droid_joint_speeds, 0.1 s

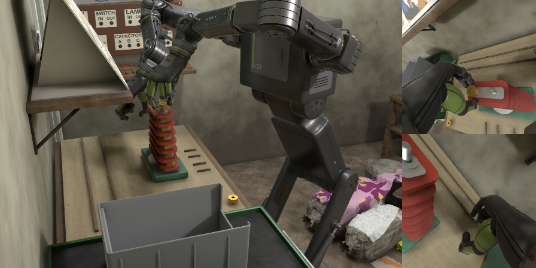R joints 111 56 -122 123 54 -60 79, 475 -219 118, 0 -1 -100, 100 0 0, 23, tips 17 20 106, 17 73 107, 6 44 74, -10 40 66, -22 39 59. L joints 116 8 -104 100 77 -82 103, 472 -42 220, 0 0 -100, -99 -16 0, 31, tips 15 -23 124, 24 -70 126, 6 -70 126, -10 -40 66, -22 -39 60. Torso joints 465. Base. Camera 1093 956 630, -55 -73 -40, -80 61 -1

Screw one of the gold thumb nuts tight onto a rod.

[0.00, -0.01, 0.00, 0.00, 0.00, 0.00, 0.00, 0.76, 0.000, 0.000, 0.000, 0.000, 0.000, 0.000, 0.000, 0.000, 0.000, 0.000, 0.000, 0.000, 0.000, 0.000, 0.000, -0.08, -0.60, -0.02, -0.82, 0.52, -0.95, 1.29, 0.67, 0.000, 0.000, 0.000, 0.000, 0.000, 0.000, 0.000, 0.000, 0.000, 0.000, 0.000, 0.000, 0.000, 0.000, 0.000, 0.000, 0.000, 0.000, 0.00]
